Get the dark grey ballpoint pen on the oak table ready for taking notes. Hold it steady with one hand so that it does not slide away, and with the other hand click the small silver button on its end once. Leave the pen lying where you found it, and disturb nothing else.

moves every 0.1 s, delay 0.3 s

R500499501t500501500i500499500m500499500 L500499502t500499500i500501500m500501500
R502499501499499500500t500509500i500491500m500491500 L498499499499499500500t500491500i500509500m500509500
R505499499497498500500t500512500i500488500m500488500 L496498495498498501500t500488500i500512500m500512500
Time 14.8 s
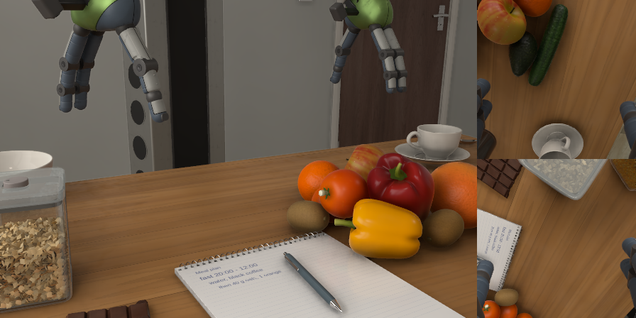C516 R459527403500600498417501556126t500425646i512574647m488574647e448460500 L552530476500600499449501586126t500575645i512426647m488426647e542443541

R511499497493495500500t500511499i500489499m500489499 L491496487496494502500t500489500i500511500m500511500
R517498494488492500500t500510499i500490499m500490499 L486494478493491504500t500489500i500511500m500511500
R523499492485489499500t500511500i500489500m500489500 L481492470491487505500t500489500i500511500m500511500
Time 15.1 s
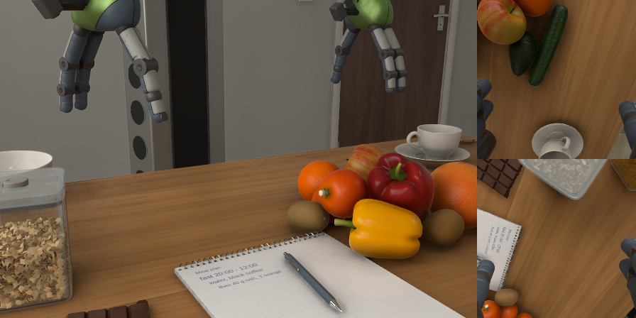C516 R459527403500600498417501556125t500428646i512570647m488570647e448460500 L552530476500600499449501586126t500572646i512429647m488429647e542443541

R527499490483487499500t500512500i500488500m500488500 L478490465489485506500t500489500i500511500m500511500
R529499489483486500500t500512500i500488500m500488500 L477489462488484506500t500489500i500511500m500511500
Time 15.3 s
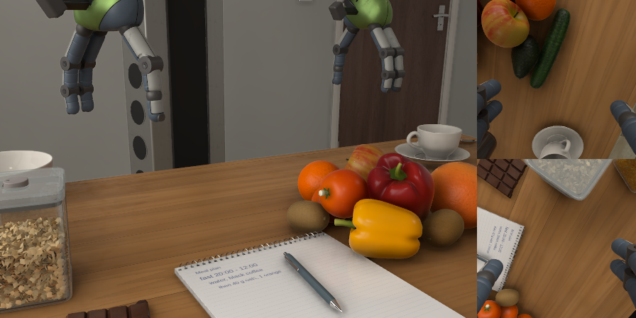C516 R461527402500600496416503554108t500437646i512562647m488562647e448460500 L550530474499600497447502585109t500564646i512438647m488438647e542443540

R530499487483486500500t500512500i500488500m500488500 L476488461488483506500t500489500i500511500m500511500
R531499487485486500500t500512500i500488500m500488500 L476488461488483506500t500489500i500511500m500511500
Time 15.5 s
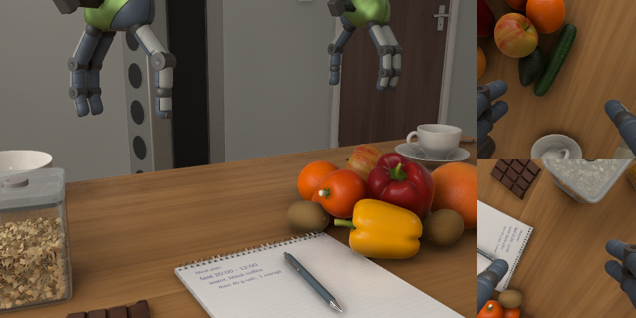C516 R464527401501599487413507549095t500443645i512556646m488556646e449460502 L548529469497600492441504581096t500557646i512444647m488444647e542442539

R531500487487486501500t500512500i500488500m500488500 L475488461488483507500t500494500i500505500m500505500
R531500487490486501500t500512500i500488500m500488500 L475489462488484507500t500492499i500506499m500506499
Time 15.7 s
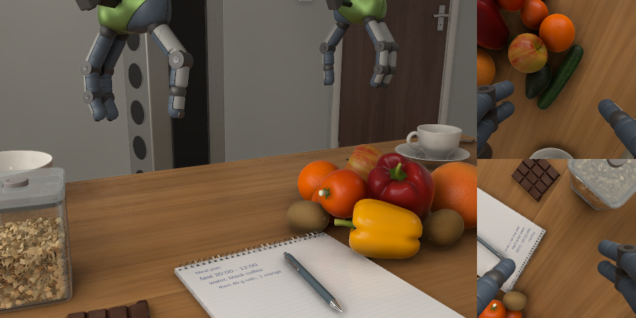C516 R469527398503598478409512540080t500451645i512548647m488548647e449461503 L544527463494599486434507574082t500550646i512451647m488451647e541441537

R530499487492486502500i500493500m500493500 L475489461488484507500t500497500i500504500m500504500
R528499488495487502500t500508498i500494499m500494499 L477490464489485506500t500492498i500507499m500507499
